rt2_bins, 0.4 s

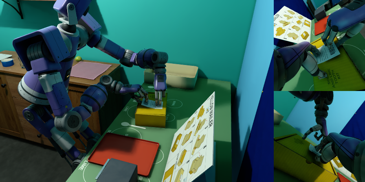R 448 42 859, 58 5 -81, 81 7 58, 15, tips 15 31 124, 23 60 125, 6 61 125, -10 41 66. L 517 89 856, -4 15 -99, -26 95 15, 70, tips 15 -4 125, 23 -90 125, 7 -88 125, -10 -40 66. Base. Camera 679 -955 1461, -23 85 -47, 97 25 -2

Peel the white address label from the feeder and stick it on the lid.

0 110 118 129 129 128 128 220 128 130 128 128 128 128 128 128 128 128 128 128 128 128 128 127 127 129 57 128 128 128 128 129 127 128 126 128 128 128 128 128 128 128
